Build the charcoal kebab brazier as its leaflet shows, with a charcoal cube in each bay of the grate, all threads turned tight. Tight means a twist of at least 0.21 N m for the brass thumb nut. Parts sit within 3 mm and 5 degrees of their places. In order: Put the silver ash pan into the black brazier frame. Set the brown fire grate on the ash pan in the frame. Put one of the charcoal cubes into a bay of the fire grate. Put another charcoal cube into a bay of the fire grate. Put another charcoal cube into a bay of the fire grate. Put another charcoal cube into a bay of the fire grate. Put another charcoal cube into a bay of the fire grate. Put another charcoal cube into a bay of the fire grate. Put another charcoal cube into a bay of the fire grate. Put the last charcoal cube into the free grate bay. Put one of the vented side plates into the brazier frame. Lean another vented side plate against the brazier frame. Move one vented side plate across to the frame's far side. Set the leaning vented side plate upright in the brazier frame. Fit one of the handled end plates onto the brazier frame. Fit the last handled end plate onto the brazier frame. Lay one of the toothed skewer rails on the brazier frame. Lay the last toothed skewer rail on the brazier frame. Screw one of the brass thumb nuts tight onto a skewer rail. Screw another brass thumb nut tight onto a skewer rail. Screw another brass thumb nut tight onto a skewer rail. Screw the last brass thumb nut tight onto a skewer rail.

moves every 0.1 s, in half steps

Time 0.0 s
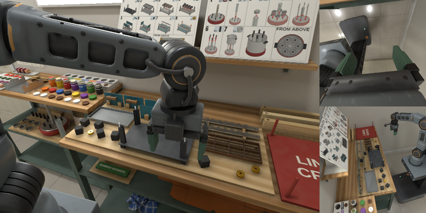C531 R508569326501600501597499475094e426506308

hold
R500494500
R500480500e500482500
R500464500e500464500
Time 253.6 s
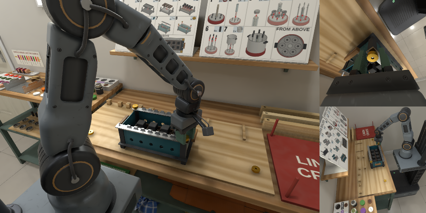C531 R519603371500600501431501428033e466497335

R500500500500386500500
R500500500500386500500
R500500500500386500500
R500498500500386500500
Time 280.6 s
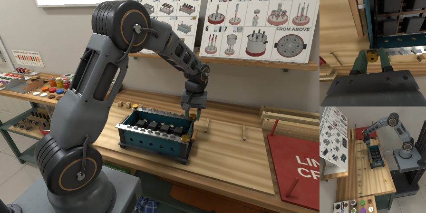C531 R531602404500600501403500525034e479508353

R500498500500390500500
R502500500500388500500
R500500500500388500500
R500500500500388500500
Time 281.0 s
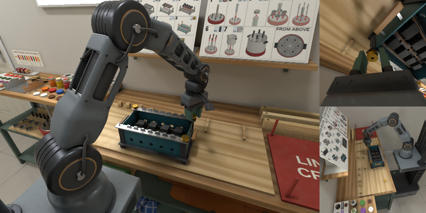C531 R531602404501600501415501447034e479508353

R500498500500390500500
R500498500500388500500
R500500500498388500500
R500500500498388500500
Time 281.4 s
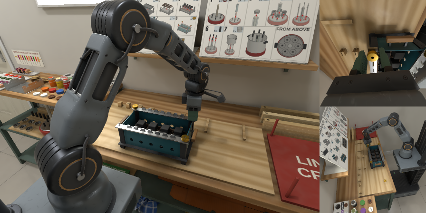C531 R531602404501600501491501400034e479508353

R500500500500388500500
R500500500500388500500
R500500500500388500500
R500500500500388500500
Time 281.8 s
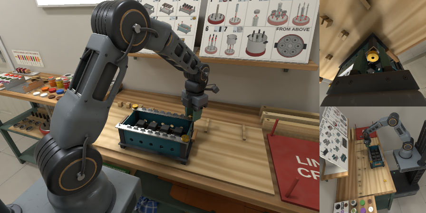C531 R531602405501600501567500426034e479508353

R500500500500388500500
R500500500500388500500
R500500500500388500500
R500500500500388500500
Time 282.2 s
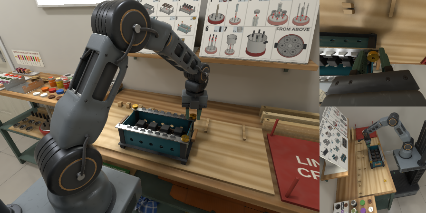C531 R531602405501600501600499499034e479508353

R500500500500388500500
R500500500498390500500
R500500500498388500500
R500500500500388500500
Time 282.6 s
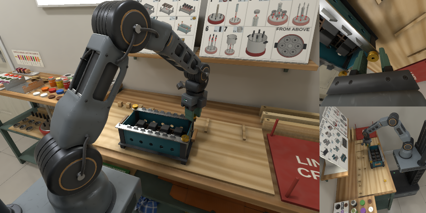C531 R531602404500600500569500572034e479508353

R500500500500388500500
R500500500500388500500
R500500500500388500500
R500500500500390500500
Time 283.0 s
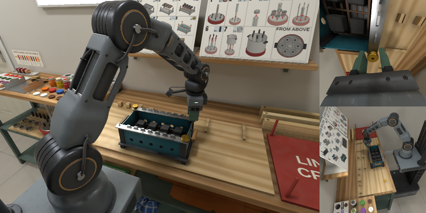C531 R531602405500600500504500600034e479508353

R500500500500396500500
R500500500500432500500
hold
hold
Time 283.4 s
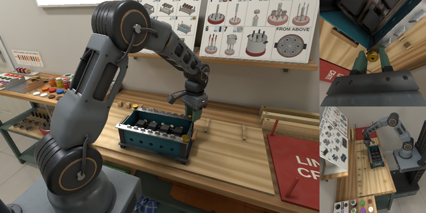C531 R531602404501600500446500584034e479508353

hold
R500500500500502500483
R500500500500504500500
R500500500500512500500
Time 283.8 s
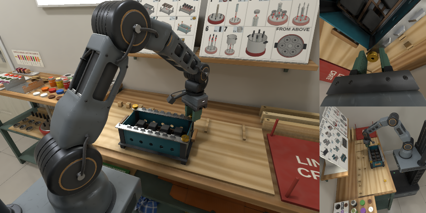C531 R531602404501600500449500586029e479508353

R500500500500526500500
R500500502500558500500
R500500502500592500500
R500500500500608500500
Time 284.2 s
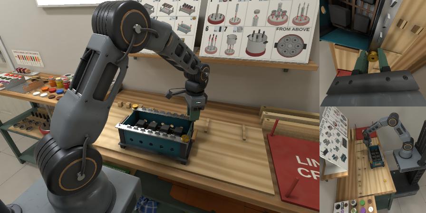C531 R531602404500600500496500600027e479508353

R500500500500610500500
R500500500500612500500
R500500500500612500500
R500500500500612500500
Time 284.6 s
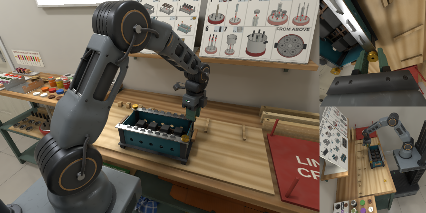C531 R531602405500600500563500578027e479508353

R500500500500612500500
R500500500500612500500
R500500500500612500500
R500500500500612498500
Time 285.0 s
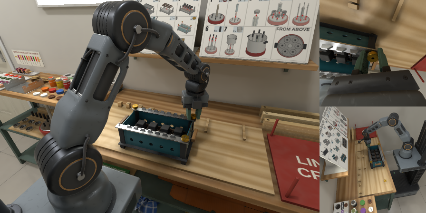C531 R531602405500600501600500497027e479508353

R500500498500612498500
R498500498500612500500
R498500498500612500500
R498500498500612500500
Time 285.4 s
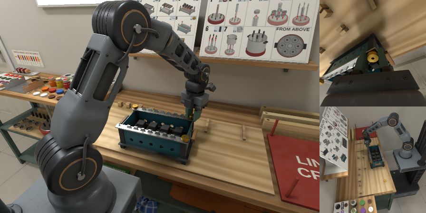C531 R531602405501600501566500425027e479508353

R498500500500612500500
R498500500500612500500
R498500500500612500500
R498500500500612500500
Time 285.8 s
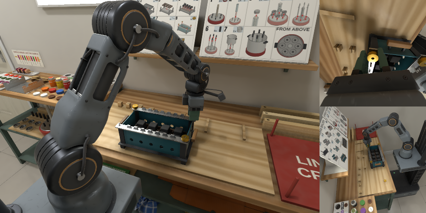C531 R531602404501600501489501401027e479508353

R498500500500612500500
R498500500500612500500
R498500500500612500500
R498500500500610500500
